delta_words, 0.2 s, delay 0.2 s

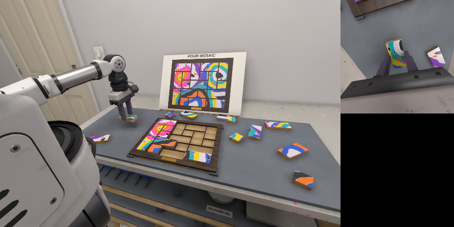R -223 317 612, 0 100 0, -36 0 -93, 37. Base. Camera 389, -4 47 88, 100 9 0

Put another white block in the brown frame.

R right 114 up 1 near 52 ccw 35 close 10 B500500500
